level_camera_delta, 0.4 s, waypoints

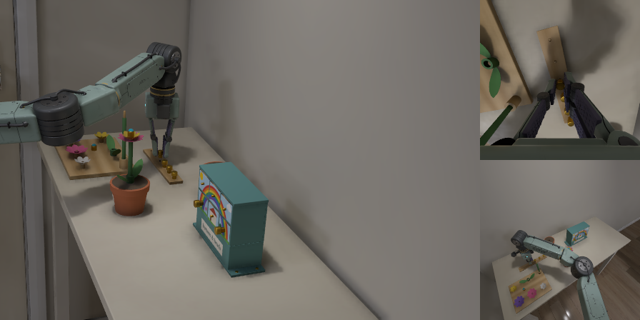R -154 701 1697, 0 100 0, 98 0 19, 14. Base. Camera 746, 3 39 92, 100 -8 0

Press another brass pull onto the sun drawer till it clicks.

R510435459500500499486 B500500500
